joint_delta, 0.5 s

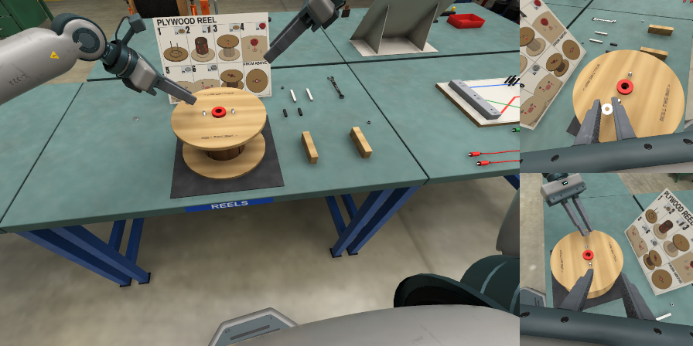R joints 117 52 -109 97 -60 51 -22, 693 -207 1175, 33 57 -75, 86 -51 0, 52. L joints 87 33 -82 91 -85 56 -13, 726 24 1063, 25 -60 -76, -93 -38 -1, 22. Torso joints 728. Base. Camera 129 -21 1446, 59 -16 -79, -26 -97 0

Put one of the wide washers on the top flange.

R500500500501500500500500 L483475500504506495473478 B500500500
